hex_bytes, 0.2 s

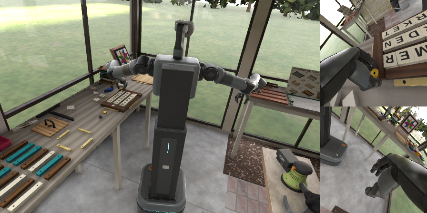R 776 806 1539, 2 100 -1, -94 2 34, 44, tips 17 17 124, 26 77 125, 6 77 124, -13 40 67. L -308 850 1748, 0 100 0, -100 0 -5, 33, tips 19 -22 124, 26 -71 125, 6 -71 124, -13 -41 62. Base. Camera 1744, 4 51 86, 100 -8 0

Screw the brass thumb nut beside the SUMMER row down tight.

8008008008008008008B8800800800800800800800800800800800800800800800800800800AA07F4806800800800800800800800801803815800800800
